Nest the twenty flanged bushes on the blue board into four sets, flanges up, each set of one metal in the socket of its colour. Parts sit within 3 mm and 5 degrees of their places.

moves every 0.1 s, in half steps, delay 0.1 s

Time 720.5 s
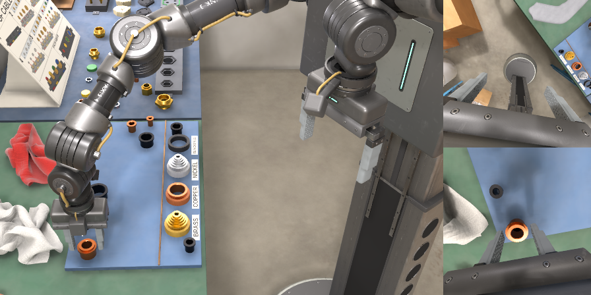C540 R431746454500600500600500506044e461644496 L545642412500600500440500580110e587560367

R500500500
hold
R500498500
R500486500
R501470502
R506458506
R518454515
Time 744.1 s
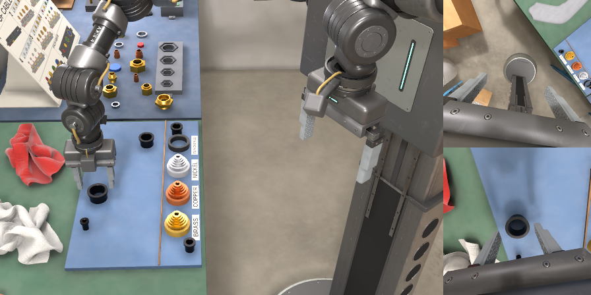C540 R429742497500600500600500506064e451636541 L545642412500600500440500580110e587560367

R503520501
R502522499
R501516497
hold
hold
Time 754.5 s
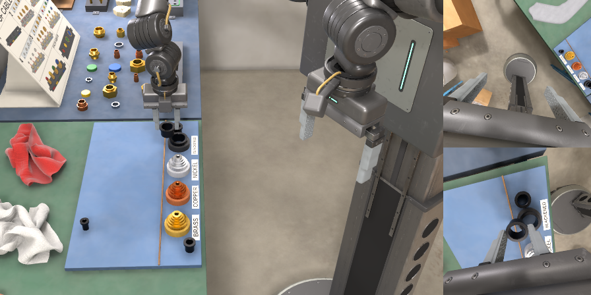C540 R470736549499600506600500505041e470630593 L545642412500600500440500580110e587560367

R518508499
R509502499
hold
hold
hold
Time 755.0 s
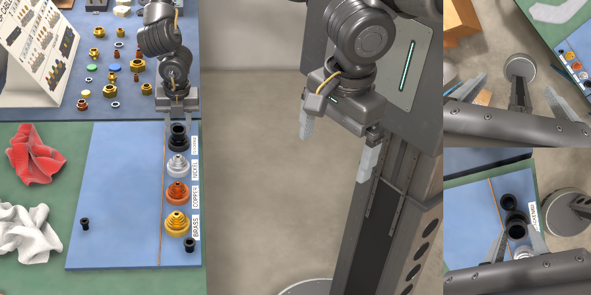C540 R476738548499600508600500506041e469632591 L545642413500600500440500580110e587560367

R500502500
R500508500
R500510500
R501508497
R501506497497500499500
R502506499493500500500
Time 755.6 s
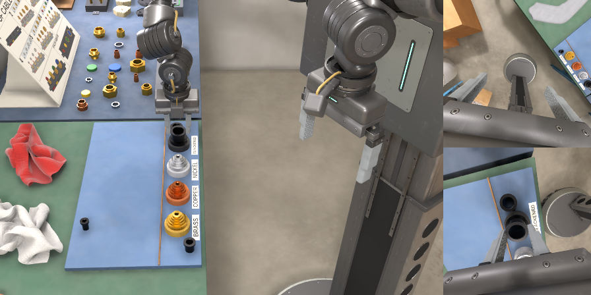C540 R476740548499600508600500506041e468632591 L545642412500600500440500580110e587560367

R502506503488500500500
R500508504488500500500
R500510504490500499500
R501510502
R502510499
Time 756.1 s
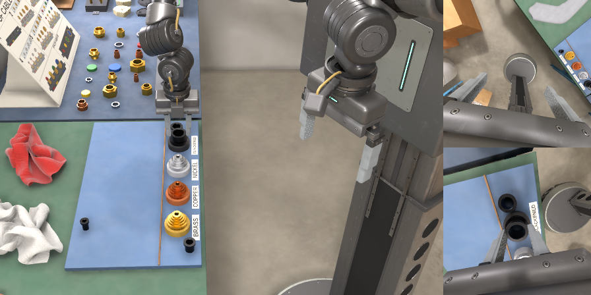C540 R476742549500600501600500506041e472632596 L545642413500600500440500580110e587560367

R501512497
R500512500
hold
R500504500500500500510
R500500500500500500508
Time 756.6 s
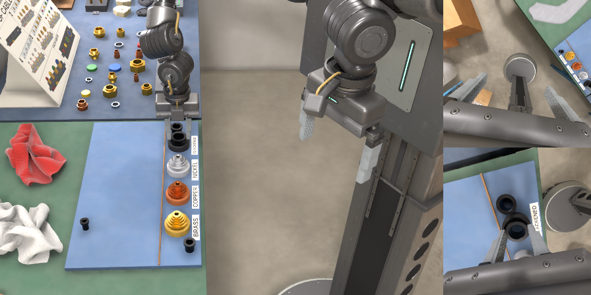C540 R476745549500600500600500506041e472633595 L545642412500600500440500580110e587560367

hold
hold
R502500499
hold
hold
R500500500
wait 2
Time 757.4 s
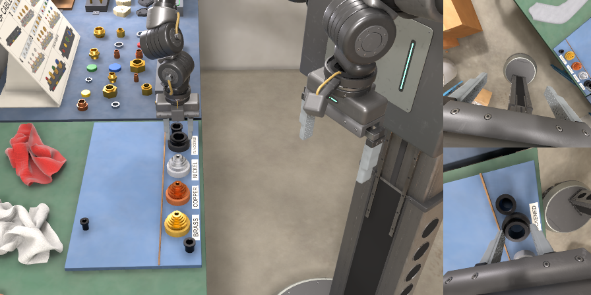C540 R476745549500600500600500506049e472633595 L545642412500600500440500580110e587560367

R500488500
R500476500
R500474507
R498484520
R494494541
R489502560
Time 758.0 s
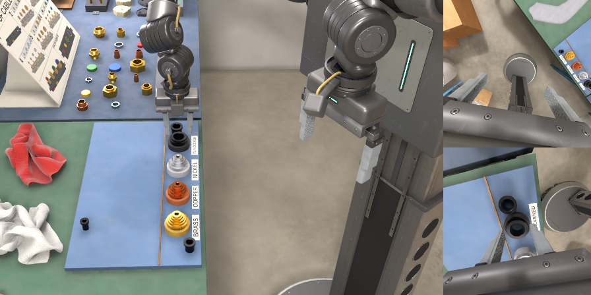C540 R476741550500600500600500506049e474631598 L545642412500600500440500580110e587560367

R491506559
R494508544
R497504523
hold
hold
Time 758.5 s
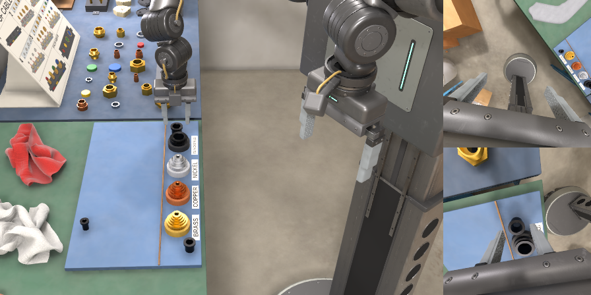C540 R474742562500600500600500506049e480628605 L545642413500600500440500580110e587560367

R501500497
hold
hold
hold
R500500500
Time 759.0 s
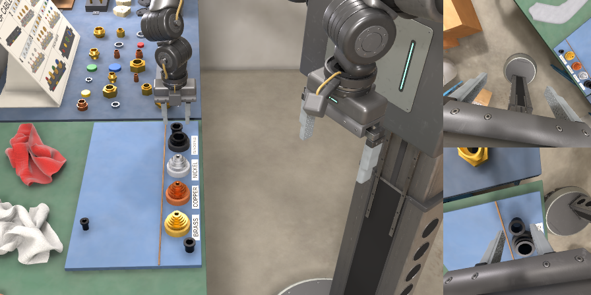C540 R474742561500600500600500506049e480628605 L545642412500600500440500580110e587560367

hold
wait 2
R501510502
R501520502
R501522502
R500518500
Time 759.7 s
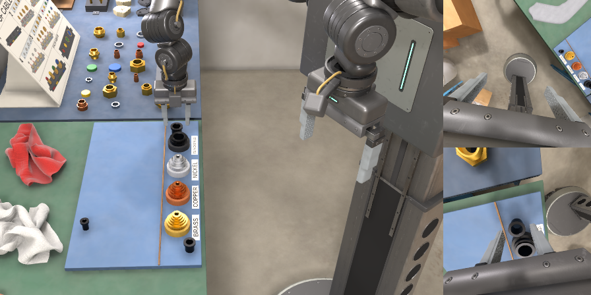C540 R474744562500600500600500506049e480629604 L545642413500600500440500580110e587560367

hold
hold
hold
R500500500500500500474
hold
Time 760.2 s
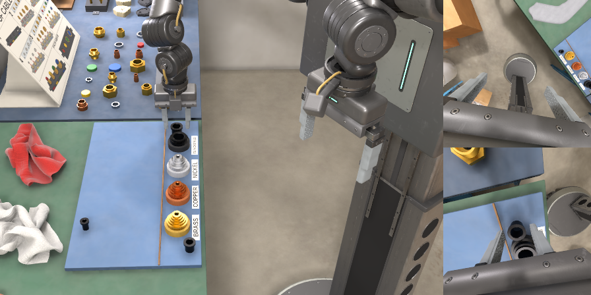C540 R474746562500600500600500506049e479630603 L545642412500600500440500580110e587560367

hold
hold
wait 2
R500488500
R500470500
R500454500
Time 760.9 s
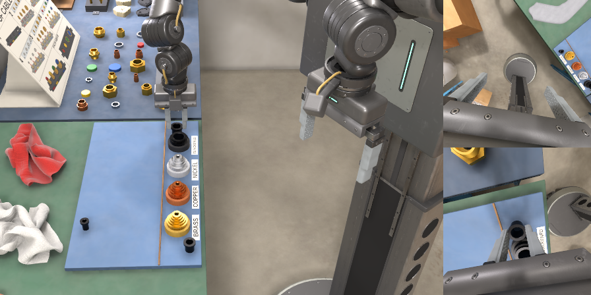C540 R474746562500600500600500506031e479630603 L545642412500600500440500580110e587560367

R502446499
R503454493
R504470484504500500500
R505490466507500500500
R506502440512500500500e430520430
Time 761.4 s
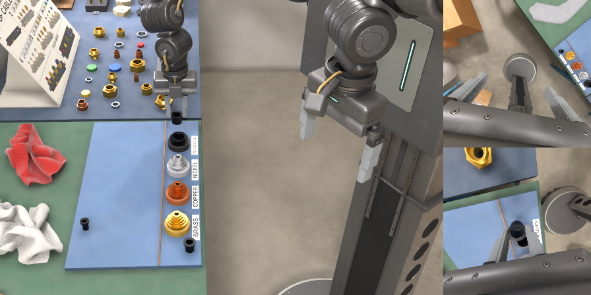C540 R474735561500600500600500506031e482626607 L545642413500600500440500580110e587560367

R507508435512500500500
R504510449510500501500
R507510473507500500500
R505506490
hold
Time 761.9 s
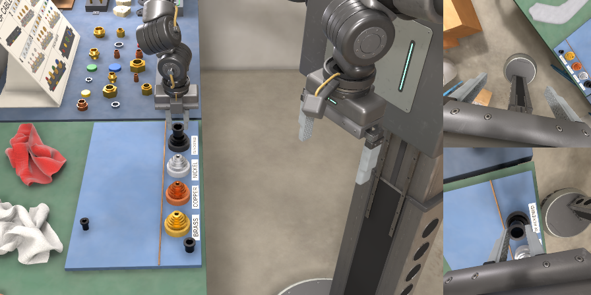C540 R476737549500600509600500506031e469631592 L545642412500600500440500580110e587560367

hold
hold
hold
hold
R499498498
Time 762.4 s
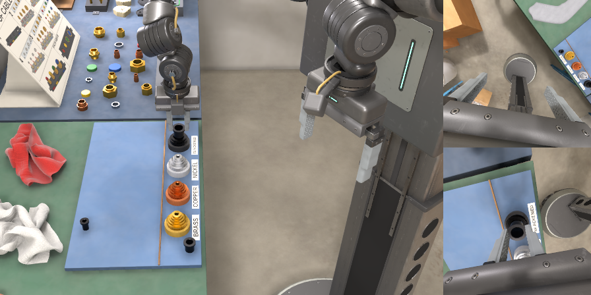C540 R476737549500600509600500506031e468631591 L545642413500600500440500580110e587560367

hold
hold
hold
hold
hold
R500504500
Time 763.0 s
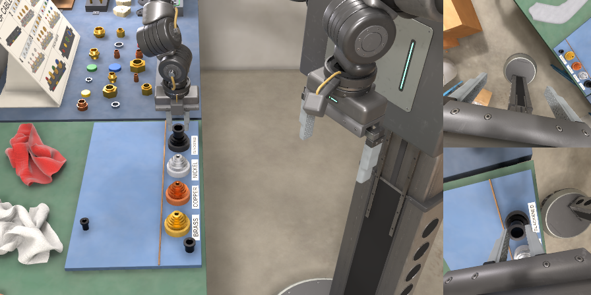C540 R476737548500600509600500506031e468631591 L545642412500600500440500580110e587560367

R501508502
R501510502
R501506497
R501506497493500500500
R500506500488500500500
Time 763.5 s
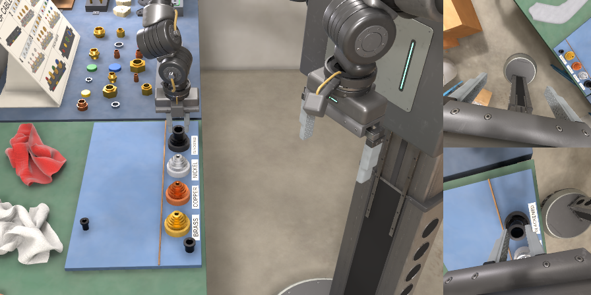C540 R476739549500600509600500506031e468632590 L545642412500600500440500580110e587560367

R500508504486500499500
R500510504488500500500
R501512502493500500500
R500512500
R500510500
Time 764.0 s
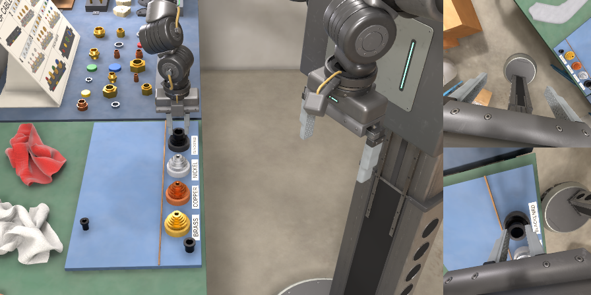C540 R476741549500600500600500506031e472631596 L545642413500600500440500580110e587560367

R500510500
R500508500
R500506500500500500510
hold
hold
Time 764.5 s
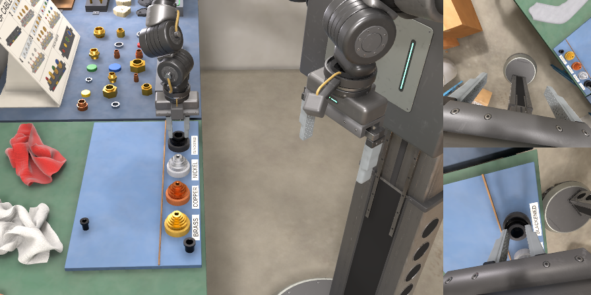C540 R476744549500600500600500506031e472632595 L545642412500600500440500580110e587560367

hold
hold
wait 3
R501500502
hold
hold
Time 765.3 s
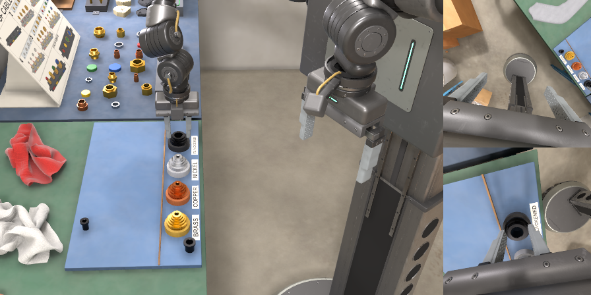C540 R476744549500600500600500506041e472632595 L545642412500600500440500580110e587560367

hold
R500488500
R502474499
R502468492
R503472477
R505478457
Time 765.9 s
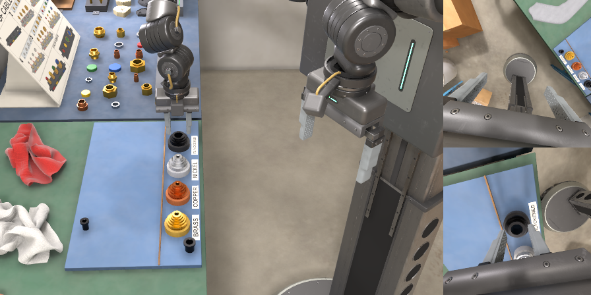C540 R476740549500600500600500506041e473631597 L545642412500600500440500580110e587560367

R506480436
R506484417
R509488403e438514404
R510490396e437514388
R511492395e442510381
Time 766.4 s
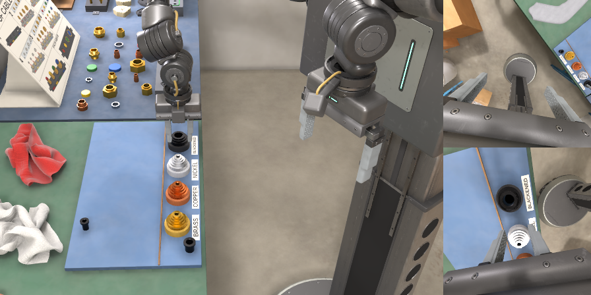C540 R478735532500600500600500506041e463633582 L545642413500600500440500580110e587560367

R511494395
R511496395
R511498395
R511500395
R510502396
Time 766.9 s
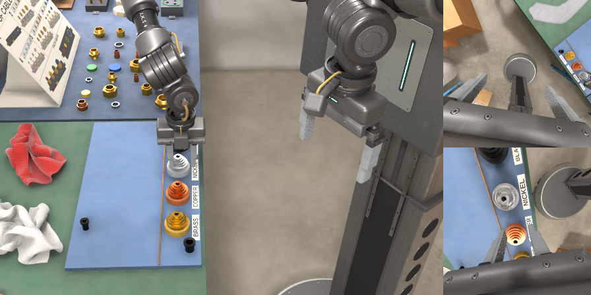C540 R481734506500600500600500506041e452636552 L545642412500600500440500580110e587560367

R510504396
R511506395
R513508397e508508393
R511512395e513506397
R509514399
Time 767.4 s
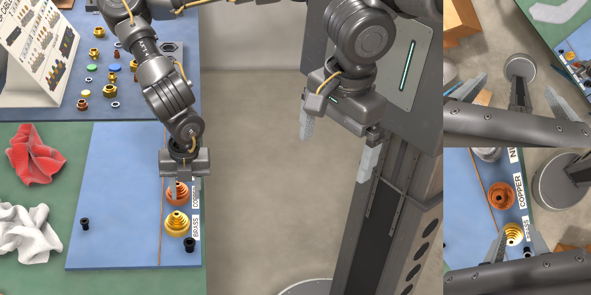C540 R484735480501600501600499506041e452639524 L545642412500600500440500580110e587560367

R510516408
R508520425
R506524448
R504526467498500501500
R501518486
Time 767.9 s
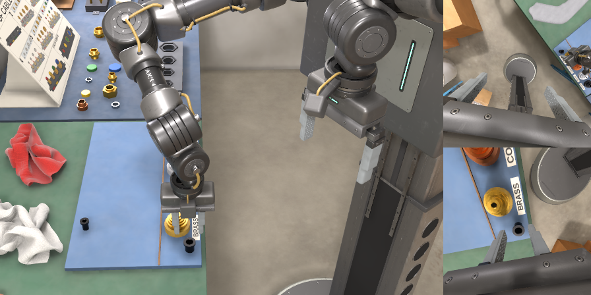C540 R487740459501600501600499506041e458643505 L545642412500600500440500580110e587560367

hold
hold
hold
hold
R501508502
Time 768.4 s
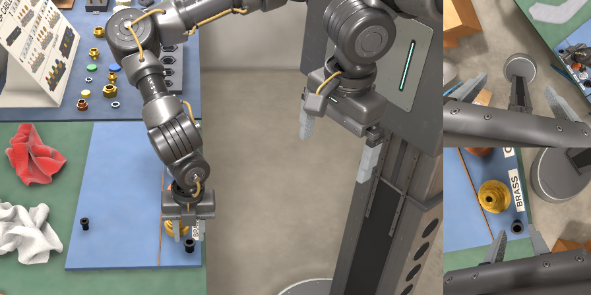C540 R487742458500600500600500506041e459644503 L545642412500600500440500580110e587560367

R501518502
R501522502
R500518500
hold
hold
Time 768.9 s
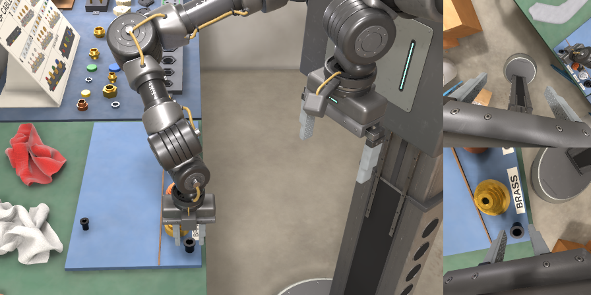C540 R487746458500600500600500506041e459647503 L545642412500600500440500580110e587560367

hold
R500500500500500500474
hold
hold
hold
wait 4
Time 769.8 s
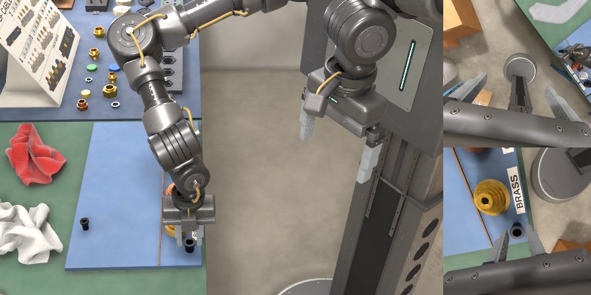C540 R487746458500600500600500506026e460647503 L545642412500600500440500580110e587560367

hold
hold
R500486500
R500462500
R496440505
R490428515
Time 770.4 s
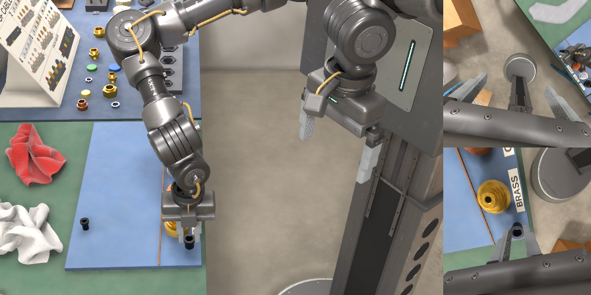C540 R487742458500600500600500506024e459645503 L545642412500600500440500580110e587560367

R478430530
R463440550
R450456572
R443468591
R443478600e483472611
